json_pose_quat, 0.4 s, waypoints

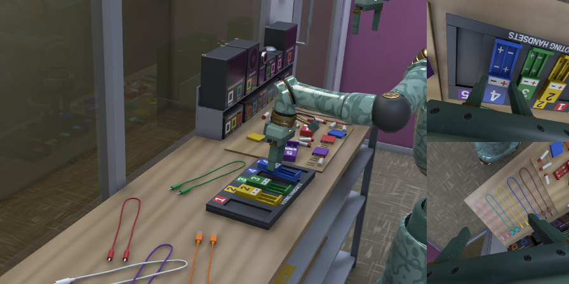R 479 -185 1110, 0 0 -100, 19 98 0, 110. L 369 555 861, 5 9 -99, -17 98 8, 41. Base. Camera -379 1810 1555, 56 -73 -40, -78 -62 4
{"right": {"position": [0.479, -0.185, 1.110], "rotation": [0.001, -0.094, -0.996, -0.002], "gripper": 0.110}, "left": {"position": [0.369, 0.555, 0.861], "rotation": [0.031, -0.085, 0.995, 0.045], "gripper": 0.041}, "base": [0.000, 0.000, 0.000]}

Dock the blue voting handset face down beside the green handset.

{"right": {"position": [0.480, -0.185, 1.109]}, "left": {"position": [0.368, 0.556, 0.859], "rotation": [0.031, -0.085, 0.995, 0.047], "gripper": 0.033}}
